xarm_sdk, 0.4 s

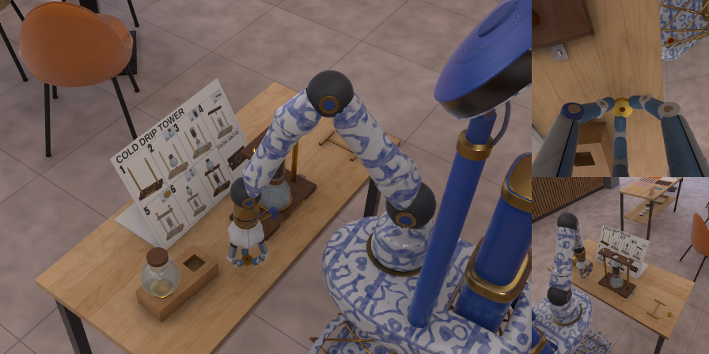R 398 171 50, 1 0 -100, -69 72 -1, 23, tips 0 -18 146, 19 11 146, -16 9 146. Base. Camera -211 1041 1435, 38 -59 -71, -84 -55 1
arm.set_servo_cartesian([398.1, 170.6, 50.0, -179.5, 0.1, -136.1])
arm.set_gripper_position(136)
arm.move_thumb(0.0, -17.7, 146.0)
arm.move_index(19.0, 11.0, 145.9)
arm.move_middle(-16.1, 9.0, 145.9)
base.move(0.0, 0.0, 0.0)

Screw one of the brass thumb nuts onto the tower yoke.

arm.set_servo_cartesian([400.8, 161.7, 145.5, -179.7, 0.0, -128.2])
arm.set_gripper_position(46)
arm.move_thumb(0.0, -2.6, 138.9)
arm.move_index(0.0, -1.0, 134.9)
arm.move_middle(3.0, -0.8, 134.9)
base.move(0.0, -0.1, 0.0)
